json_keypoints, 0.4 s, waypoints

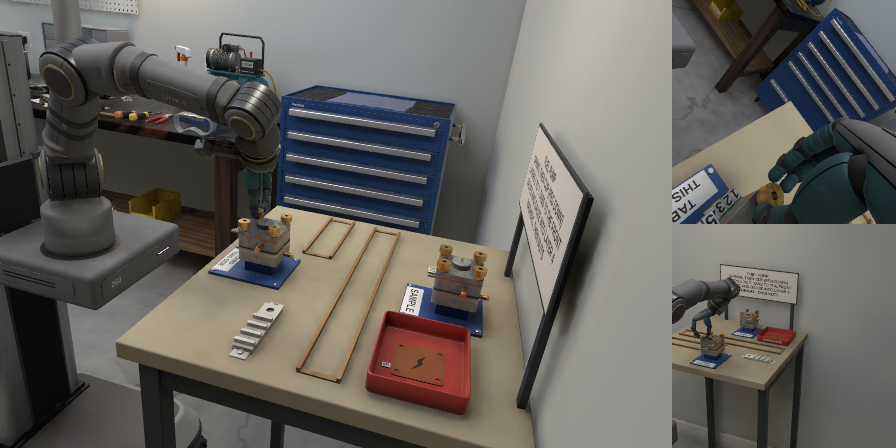R 463 -11 104, 0 0 -100, -21 98 0, 21, tips 13 22 104, 18 55 106, 4 55 105. Base. Camera 788 -735 420, -22 89 -39, 96 28 9
{"arm": {"points": [463.2, -11.6, 223.8, 467.1, -31.3, 103.8, 458.6, 8.4, 103.9], "thumb": [12.8, 21.9, 104.3], "index": [17.9, 54.8, 105.6], "middle": [3.8, 55.4, 105.4]}, "base": [0.0, 0.0, 0.000]}

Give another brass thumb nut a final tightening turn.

{"arm": {"points": [463.0, -11.4, 222.3, 461.2, -26.4, 102.3, 464.1, 4.1, 102.3], "thumb": [12.9, 22.6, 104.3], "index": [17.9, 45.7, 105.7], "middle": [3.8, 47.7, 105.5]}, "base": [-0.2, -0.1, 0.000]}
